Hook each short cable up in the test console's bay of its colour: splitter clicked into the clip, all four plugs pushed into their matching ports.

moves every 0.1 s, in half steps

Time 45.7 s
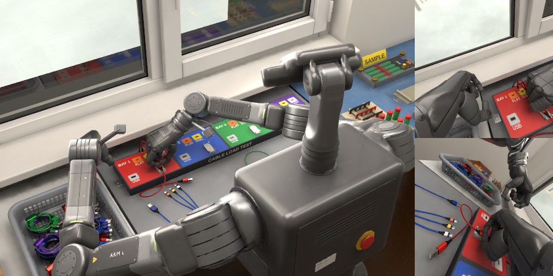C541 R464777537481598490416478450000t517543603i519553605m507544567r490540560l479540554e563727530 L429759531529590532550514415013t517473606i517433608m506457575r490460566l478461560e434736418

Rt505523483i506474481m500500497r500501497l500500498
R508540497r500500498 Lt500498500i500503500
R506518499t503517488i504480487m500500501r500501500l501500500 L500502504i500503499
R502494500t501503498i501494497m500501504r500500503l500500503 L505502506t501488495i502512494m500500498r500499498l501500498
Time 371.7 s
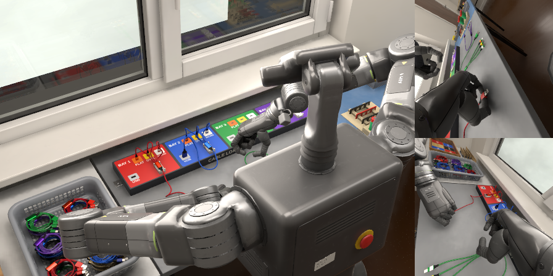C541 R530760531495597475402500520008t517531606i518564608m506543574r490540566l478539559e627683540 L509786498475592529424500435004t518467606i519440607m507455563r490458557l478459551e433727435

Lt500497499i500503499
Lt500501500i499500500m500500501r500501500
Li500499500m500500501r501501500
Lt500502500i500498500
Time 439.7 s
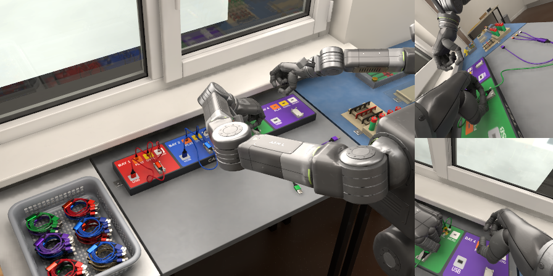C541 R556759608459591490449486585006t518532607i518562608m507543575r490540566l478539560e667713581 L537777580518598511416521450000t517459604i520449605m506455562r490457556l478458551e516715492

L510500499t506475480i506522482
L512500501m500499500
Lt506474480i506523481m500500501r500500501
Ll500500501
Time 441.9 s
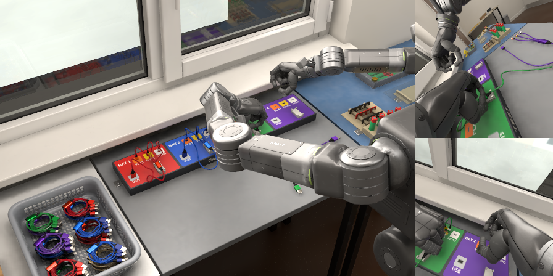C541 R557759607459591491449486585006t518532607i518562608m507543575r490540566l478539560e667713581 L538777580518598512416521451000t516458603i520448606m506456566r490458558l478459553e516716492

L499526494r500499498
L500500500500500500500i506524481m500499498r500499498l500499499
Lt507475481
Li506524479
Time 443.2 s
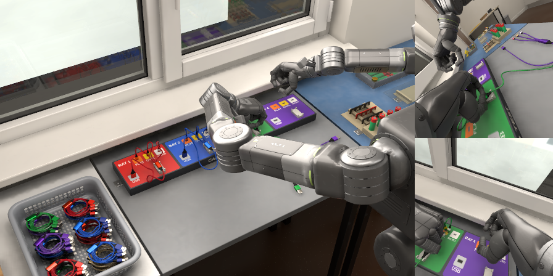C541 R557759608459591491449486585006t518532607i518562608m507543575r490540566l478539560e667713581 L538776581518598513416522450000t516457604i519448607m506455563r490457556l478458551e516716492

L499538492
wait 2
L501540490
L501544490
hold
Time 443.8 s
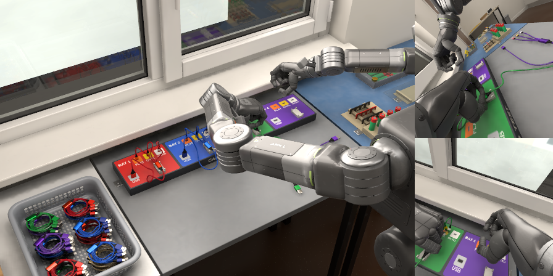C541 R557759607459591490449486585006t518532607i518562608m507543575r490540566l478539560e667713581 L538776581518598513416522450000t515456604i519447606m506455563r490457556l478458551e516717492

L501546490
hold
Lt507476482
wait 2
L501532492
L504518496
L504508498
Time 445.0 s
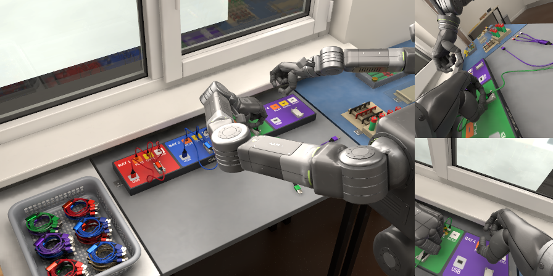C541 R557759608459591490449486585006t518532607i518562608m507543575r490540566l478539560e668713581 L538776581518598511416521450000t515456605i519448608m506455563r490457556l478458551e516716492

L502488498t507476479i506525478e498488500
L500492498t507477480i506524479
Lt507478482i506523481
hold
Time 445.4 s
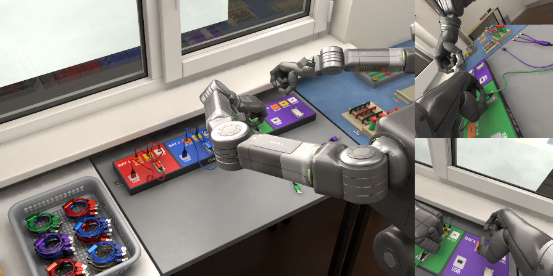C541 R557759608459591490449486585006t518532607i518562608m507543575r490540566l478539560e668713581 L538775581518598512416521451000t515456606i519448608m506455563r490457556l478458551e515714492

Lt506479483i505522482m500500501
Lt505482486i504519485m500501501r500501501
Lt505483487i504517486
Lt505486489i504515489m500499497r499499498l500499498
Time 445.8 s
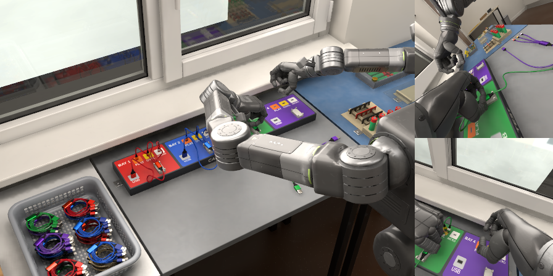C541 R557759608459591490449486585006t518532607i518562608m507543575r490540566l478539560e668713581 L538774581518598512416521451000t515457606i519449608m507456564r490458557l478458551e515714492

Lt504488490i503513490m500499497r500499498
Lt504490492i503511492r500499498
Lt503492493i503508493m500499498r500499498l500499498
L502498498502500502500t503496497i502504497m500499498
L502496496511498507500t502501500i501499500
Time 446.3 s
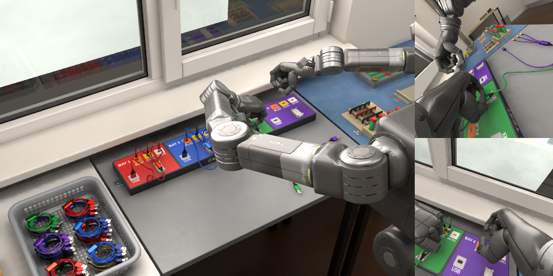C541 R557759608459591490449486585006t518532607i518562608m507543575r490540566l478539560e668713581 L538774581517598512416521451000t515458605i519449607m507454560r490456554l477456548e515714491

L503496492519494512500t502502500m500501502r500500501l501501502
L505498491521494512500i500499500m500502505r500501504l501502504
L505500493517496508500m500502506r500502505l501503505
L504500496t501493495i501506495m500501506r500502505l501502504
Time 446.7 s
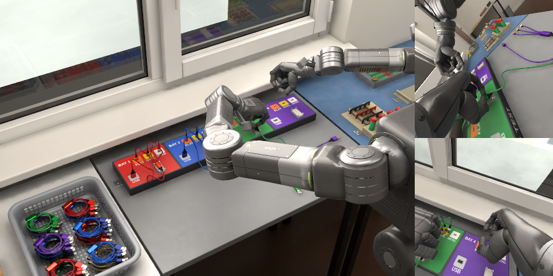C541 R557759608459591490449486585006t518532607i518562608m507543575r490540566l478539560e668713581 L538774580509596525416521450000t517460605i520447607m507456564r490457557l478459552e510715484

L502500498t503482487i503516487r500501502
L502502498t505476480i505521480m500499500r500500499l501500500
L502504498t504481485i503517486m500500497r500499497l500499498
L504502496t504485489i504514490m500500497
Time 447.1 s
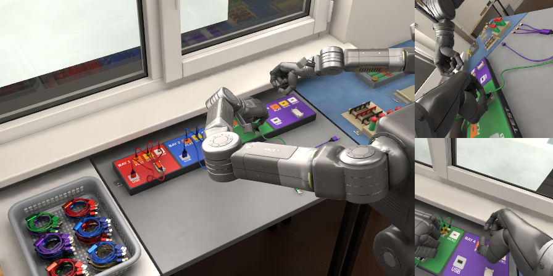C541 R557759608459591490449486585006t518532607i518562608m507543575r490540566l478539560e668713581 L538775580509596526416521451000t515458603i519449606m507455566r490458558l479459553e510715483

L502502496t504489493i504510493m500500497r500499497l500499498
L502504496t503494495i503506496m500500497l500499498
Lt502499498i502501499r500499498
L502504498t503493496i501507496m500499498r499499498
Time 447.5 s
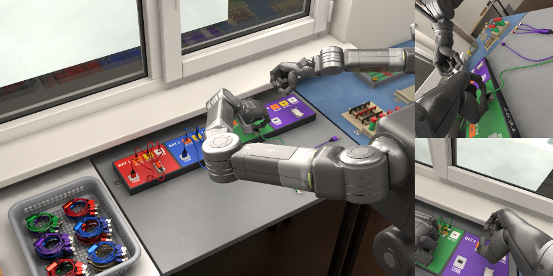C541 R557759608459591490449486585006t518532607i518562608m507543575r490540566l478539560e668713581 L538776580509596526416522451000t517458603i524449605m507455562r490457555l478458550e510716483

Lt504482488i500514491m500499501r499500500l500500501
Lt506475481i504522482
Lr500500501
Li507523480
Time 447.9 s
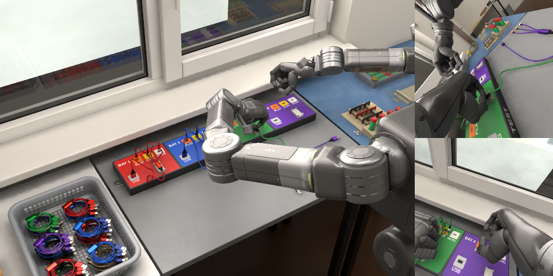C541 R557759608459591490449486585006t518532607i518562608m507543575r490540566l478539560e667713581 L539776579509596526416522450000t516457604i519448606m507455563r489457556l478458551e510716483

Lt507475480
L500504500498500498500i507524480
L500504500489502495500t507475480i506524480
L498504502483504492500t507475480
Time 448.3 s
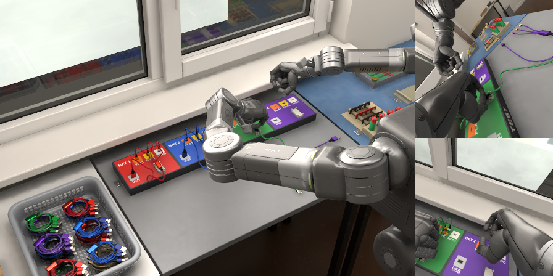C541 R557759608459591490449486585006t518532607i518562608m507543575r490540566l478539560e667713581 L538776579511597523416522450000t516457604i519448607m507455563r490457556l478458551e511716484

L498504502479506488500
L498504504483504490500t507474480i506525479
L498504504491502495500t507474479
L498504502
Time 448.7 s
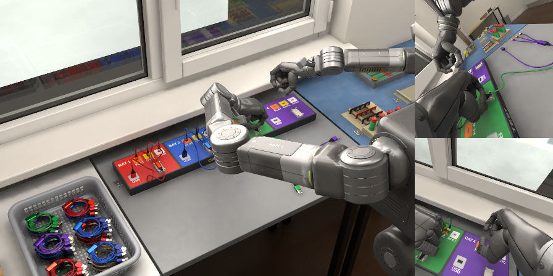C541 R557759608459591490449486585006t518532607i518562608m507543575r490540566l478539560e667713581 L538776580518598512416522450000t516456605i519448607m507454563r490457556l478458551e515716491

Li506526478
hold
hold
hold
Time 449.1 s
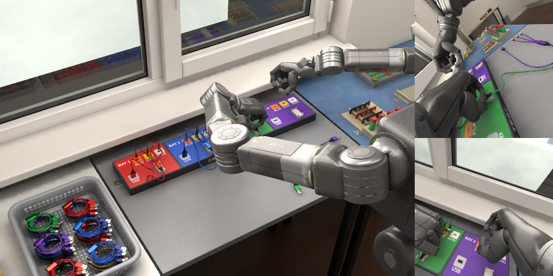C541 R557759608459591490449486585006t518532607i518562608m507543575r490540566l478539560e667713581 L538776580518598512416521450000t516456605i519447607m507454563r490457556l478458551e515716491

L498510500t507476478i506525477
L498516500t506479482i506523481m500500498r500499498l500499498
L498522500t505483486i505519486m500499497
L498526498t504487490i504515490r500499498
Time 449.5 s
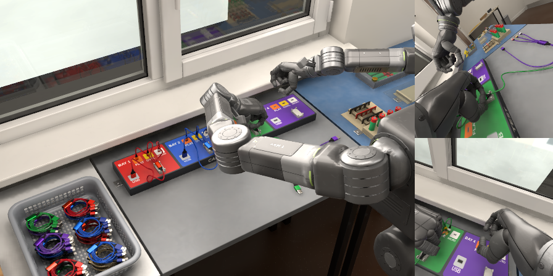C541 R557759608459591491449486585006t518532607i518562608m507543575r490540566l478539560e667713581 L538776580518598512416522450000t516456605i519448607m507454562r490456555l477457550e516716491

L498530498t506479482i506522482m500500499
L496534496t507476479i507524479m500501501r500500501l501501501
L496536496t507475480m500501502
hold
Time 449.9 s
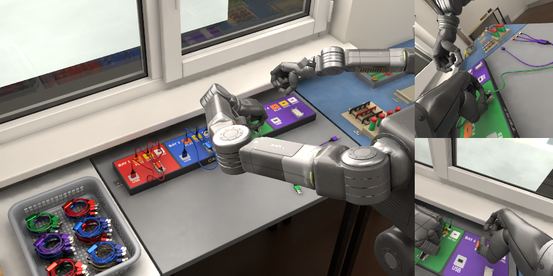C541 R557759607459591491449486585006t518532607i518562608m507543575r490540566l478539560e667713581 L538776580518598513416522450000t516457604i519447606m507455561r490456555l478458550e516717491

L496536496i506525480
Lm500500501
Lt507475481i506526480
Ll500500501
Lt506478485i505523484m500499498r500499499l500499499
R496502502 L498524496t505482486i505520486m500500499r500500499l500500499
R494502501 L502504498t503493494i502509494m500501504r500503503l501502502e494492499
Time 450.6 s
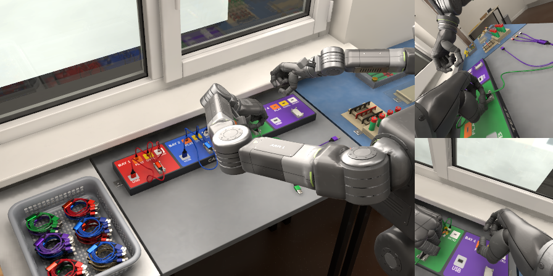C541 R557759607459591491449486585006t518532607i518562608m507543575r490540566l478539560e667713581 L538776580518598512416522450000t516457604i519447606m507454561r490456555l478457549e516717491

R492504499 L502490498t502508501i500494501m500503508r500504508l502504507
R491502495 L502484498t501513502i499489502m500501507r500503510l501503509
R493500491 L505470493m500500504
R495502488 L509454485m499500506r500500504
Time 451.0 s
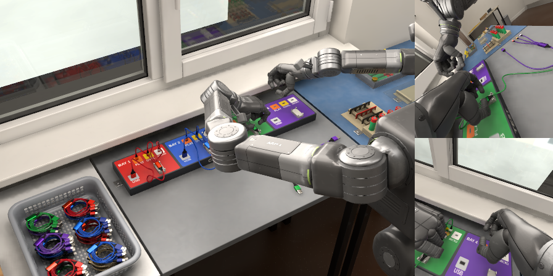C541 R555760607459591490449486585006t518532607i518562608m507543575r490540566l478539560e666714581 L539773579518598512416521450007t517468606i518438608m507456569r490460565l479461558e514714490

R493506491 L502430480500498500500l500500502
R489508491 L494406478498492498500t501500501m500500504
R487510489 L480416484495478494500i500501500e469454465
R487510489 L469460493491458491500
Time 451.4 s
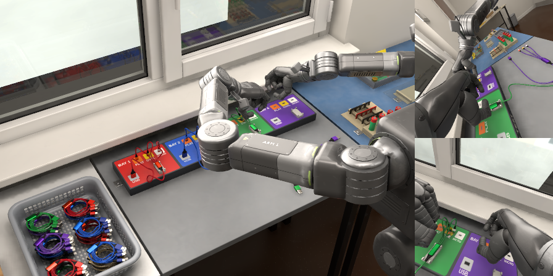C541 R552762605459591490449486585006t518532607i518562608m507543575r490540566l478539560e664715580 L536757576518598512422522441008t517469607i518437608m506456574r490460566l478461560e507706483

R487510491 L462498502489444487500t500499500
R487508491 L462514506490438483500
R487506491 L463514508492436483500t500499500i500501500e485494467
R491506493 L462514506492438483500e487488471
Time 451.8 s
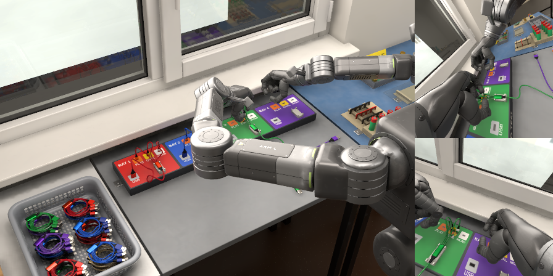C541 R549764603459591490449486585006t518532607i518562608m507543575r490540566l478539560e661717579 L528759577524596514458523412006t517468607i518438608m506456574r490460566l478461560e503704475

R493504493 L463512508492438483500e490478479
R493504493 L464514505492438483500e491470487
R495504494 L467512507495440484500e494458497
R498504496 L468512505495444484500e499444510
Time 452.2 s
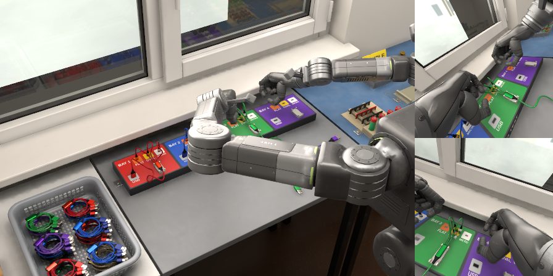C541 R548765602459591490449486585006t518532607i518562608m507543575r490540566l478539560e659718578 L521762579528594520497521402006t517468607i518438608m506456574r490460566l478461560e501698472

R498500498 L472508507495450486500e509424531
R500500498 L480504504497464490500
L488502503499478492500
L500506500497484494500
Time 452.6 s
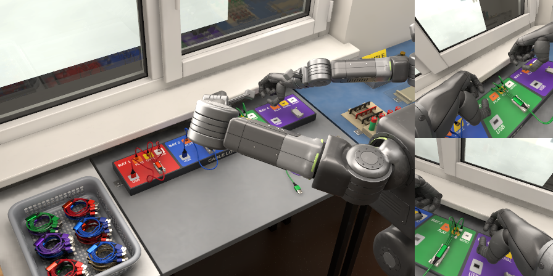C541 R547766602459591490449486585006t518532607i518562608m507543575r490540566l478539560e658718578 L516764580530592526525518405006t517468607i518438608m506456574r490460566l478461560e503685477

L496504500498486496500
L490496501500484498500e530446539
L488502497498484496500e514482519
L490502499498484496500e507494509
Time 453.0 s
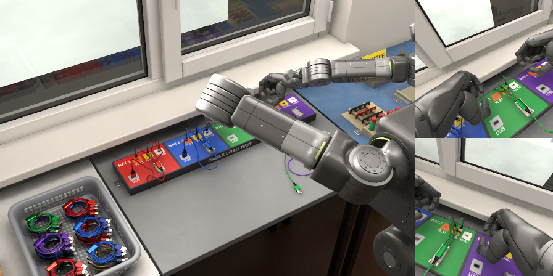C541 R547765602459591490449486585006t518532607i518562608m507543575r490540566l478539560e658718578 L514764581529591528536517408006t517468607i518438608m506456574r490460566l478461560e508675485

L492502499500484496500e503502506
L492504499499482494500e500506504
L486506501501480492500
L488504501503484494500
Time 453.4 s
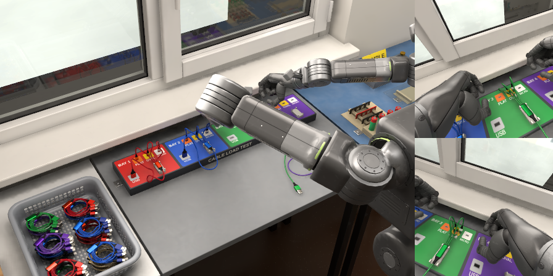C541 R547766602459591490449486585006t518532607i518562608m507543575r490540566l478539560e658718578 L512766581530590532548515414006t517468607i518438608m506456574r490460566l478461560e508676485

L494502501
hold
hold
hold
hold
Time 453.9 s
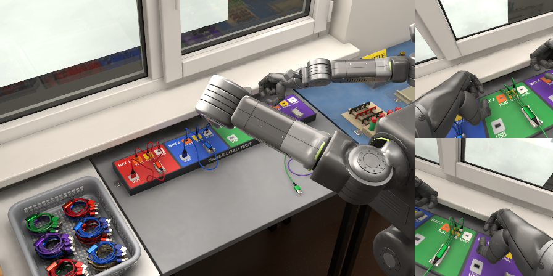C541 R547765602459591490449486585006t518532607i518562608m507543575r490540566l478539560e658718578 L511766581530589533550516415006t517468607i518438608m506456574r490460566l478461560e508676485

R483492494508494503500t500498500i500502500
R465490489515488507500
R450502485517486508500t500498500
R448518485517488508500
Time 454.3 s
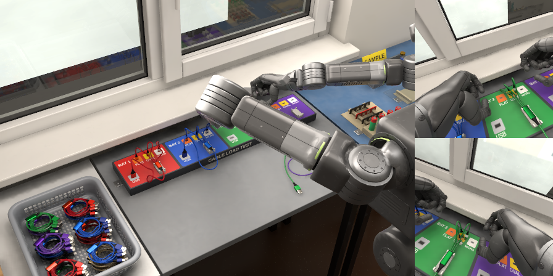C541 R539766600456590496444476579008t518530606i518564608m507543575r490540566l478539560e654719577 L511766581530589533550516415006t517468607i518438608m506456574r490460566l478461560e508676485

R456532484e458522478
R469538487504498504500e464520479
R477536488
R481526488
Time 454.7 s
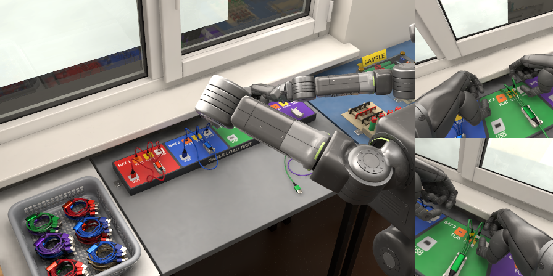C541 R532773598454589498442472577009t518530607i518564608m507543575r490540566l478539560e647724572 L511766581530589533549516415006t517468607i518438608m506456574r490460566l478461560e508676485

R483518490500500500500
R487514491
R493506495
R500500498
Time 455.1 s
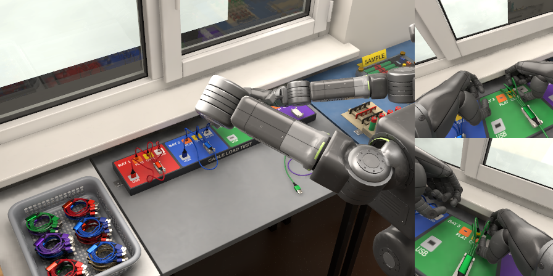C541 R529776597454589497442472577009t518530607i518564608m507543575r490540566l478539560e643726570 L511766581530589533550516415006t517468607i518438608m506456574r490460566l478461560e508676485

hold
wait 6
R504498500t500505500i500495500
hold
R506500497i500495500
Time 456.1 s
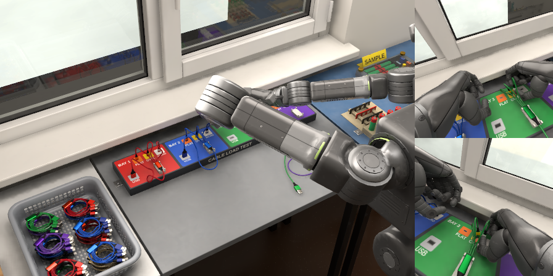C541 R530776597454589498442472577004t518533607i518560608m507543575r490540566l478539560e643726570 L511766581530589533550516415006t517468607i518438608m506456574r490460566l478461560e508676485

R506498495i501494500
R506498495t500501500
Rt500499500i500499500
Rt500500498i500498498m500500499l501500499
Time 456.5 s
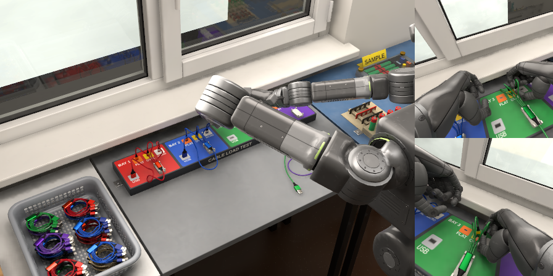C541 R530776596454589498442472577000t518535607i519556609m507543575r490540566l478539560e644726570 L511766581530589533550516415006t517468607i518438608m506456574r490460566l478461560e508676485

Rt500503497i500496496m500500497r500500497l501500497
Rt500506496i501493495
Ri501495497m500500497r500500497
Rt501506498i501495499m500500497r500500497l501500497
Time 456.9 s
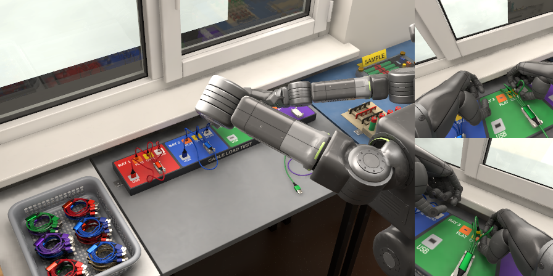C541 R530776596454589498442472577000t518536605i519554606m507543571r490540563l479539557e644726570 L511766581530589533550516415006t517468607i518438608m506456574r490460566l478461560e508676485

Rm500500497
Rt501506498i501494498m500500497r500500497
Rt501507497i501494497m500500497r500500497l500500498
Ri501493497m500500497l500500498
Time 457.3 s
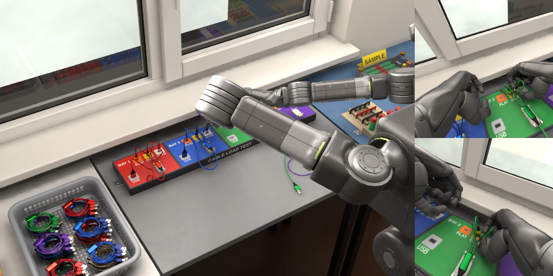C541 R530776596454589498442472577000t518536605i519553607m507543567r490540559l479539554e644726570 L511766581530589533550516415006t517468607i518438608m506456574r490460566l478461560e508676485

hold
Rm500500497r500501498l500501498
hold
R506496501500504498500t502512494i502490494m500501498r500502499
R513490505495512492500t503521486i504482486m500501500r499502500l500501500
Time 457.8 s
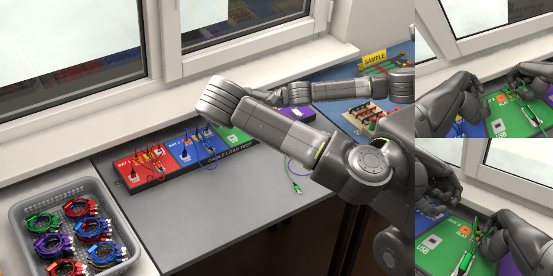C541 R530776596455589498443473577000t518536606i519553608m507544564r490541557l479540552e644726570 L511766581530589533549516415006t517468607i518438608m506456574r490460566l478461560e508676485

R521486510489522485500t504528479i506476479
R526488516486528479500m500501500r499501499l500501500
R525498514486528477500t505529478i507475478m500501499r500501499
R519506508491520485500
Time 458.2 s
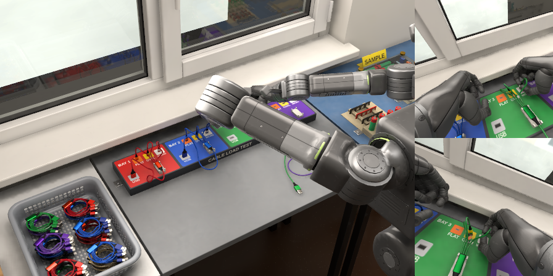C541 R535775599466594497455487588000t518537607i519553608m507545564r490542557l478541552e641723570 L511766581530589533550516415006t517468607i518438608m506456574r490460566l478461560e508676485

R508508501i507474477r500501499l500500499
R504506502500502498500
hold
hold
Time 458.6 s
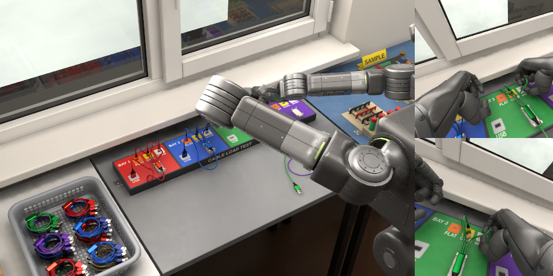C541 R536777599469595496458490590000t517538607i519554609m507545563r490543556l478542551e640723570 L511766581530589533550516415006t517468607i518438608m506456574r490460566l478461560e508676485

R502496500
R502492500
hold
R502492500
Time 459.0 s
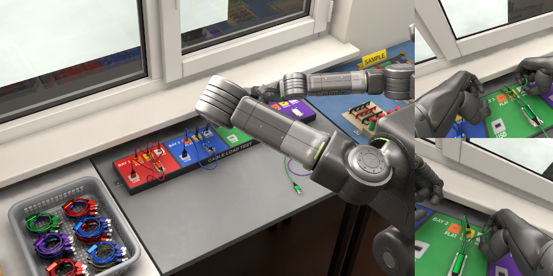C541 R536776599469595496458490590000t517538607i519554609m507545563r490543556l478541551e640723570 L511766581530589533550516415006t517468607i518438608m506456574r490460566l478461560e508676485

hold
R502498500
R502504500
R502506498e496496498
